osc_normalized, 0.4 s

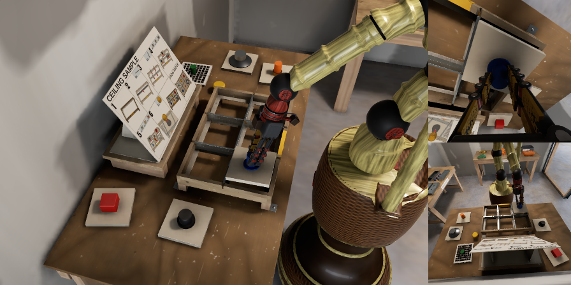R 419 171 982, 23 19 -96, -49 87 5, 32. Base. Camera 281 985 1978, 21 -63 -75, -96 -29 -2

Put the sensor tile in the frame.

[-0.004, 0.004, -0.028, -0.001, 0.001, -0.007, 1.00, 0.000, 0.000, 0.000]
